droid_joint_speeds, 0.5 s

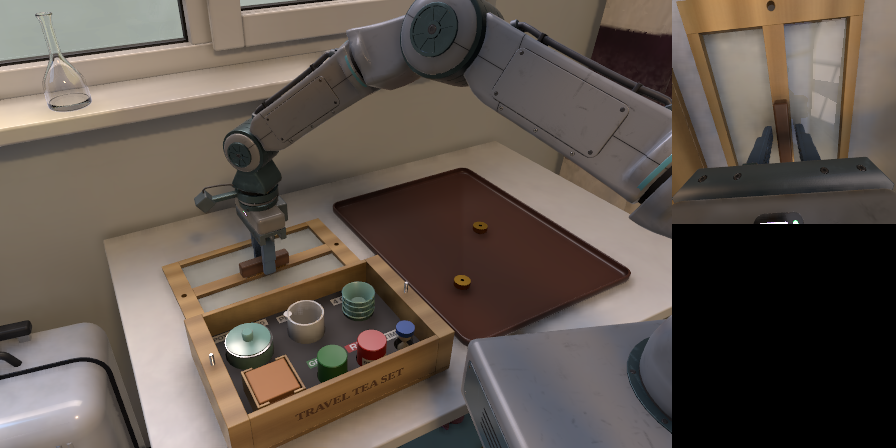R joints -32 67 24 66 -28 52 -52, 527 452 25, 0 0 -100, 93 37 0, 32. Torso joints 532. Base. Camera -236 413 594, 83 -10 -55, -12 -99 -1

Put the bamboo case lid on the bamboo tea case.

[0.01, -0.04, 0.01, 0.02, 0.01, 0.02, 0.00, 0.92, 0.000, 0.000, 0.000, 0.000]
